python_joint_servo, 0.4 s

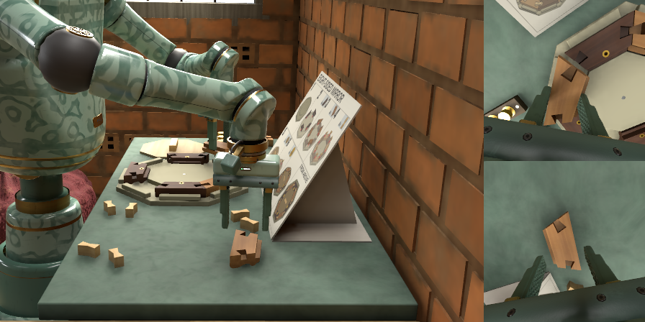R joints 75 45 -89 78 105 -89 -31, 525 -313 883, 0 1 -100, -100 -1 0, 60. L joints 48 31 -58 108 99 -129 71, 413 144 899, 0 0 -100, -59 -81 0, 42. Torso joints 376. Base. Camera 611 -1245 1284, -10 95 -29, 99 11 2
right.servo_j([1.313, 0.790, -1.547, 1.353, 1.835, -1.545, -0.546])
right.gripper.move(0.060)
left.servo_j([0.834, 0.542, -1.017, 1.882, 1.729, -2.257, 1.247])
left.gripper.move(0.042)
torso.move(0.376)
base.move(0.000, 0.000, 0.000)

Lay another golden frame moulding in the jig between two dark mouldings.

right.servo_j([1.312, 0.795, -1.544, 1.350, 1.829, -1.543, -0.560])
left.servo_j([0.830, 0.541, -1.013, 1.884, 1.730, -2.251, 1.227])
left.gripper.move(0.031)
